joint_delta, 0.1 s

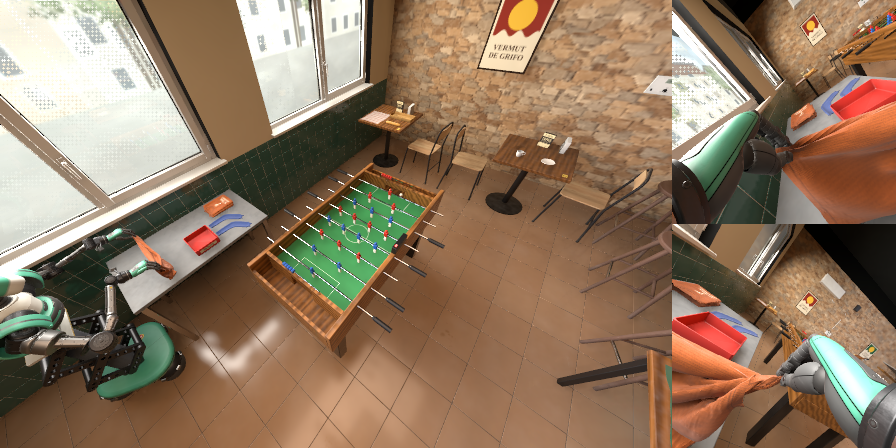R joints 55 44 -55 121 3 -72 64, 583 -116 222, 55 0 -84, 84 0 55, 0, tips 6 45 124, 17 54 126, 3 53 128, -12 47 122, -27 49 109. L joints 15 53 -5 122 21 -54 38, 573 311 221, 54 2 -84, -84 -3 -54, 1, tips 15 -41 124, 21 -56 127, 6 -58 126, -13 -48 122, -28 -49 110. Torso joints 248. Base. Camera 796 -1573 1436, 48 46 -74, 64 -76 -6

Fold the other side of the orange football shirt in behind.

R465516492540475485520500t511522493i502482493m502488493r500500500l500500500 L413514549537499515510499t506460476i497528487m499514493r500500500 B500500500
